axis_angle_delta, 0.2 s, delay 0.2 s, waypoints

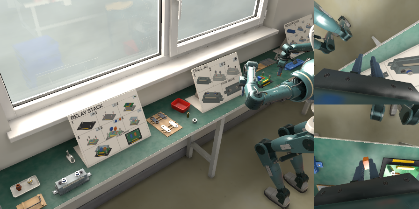R 399 -200 56, 2 0 -100, -33 94 0, 15. L 304 320 130, 0 0 -100, 72 69 0, 24. Base. Camera -602 1675 1229, 64 -46 -61, -58 -81 0

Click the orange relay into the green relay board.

right position: 3.0 5.7 4.4; rotation: 0.03 0.03 -1.00 8.7; gripper: 0.7
left position: 0.0 0.0 0.0
base: 0.0 0.0 0.0
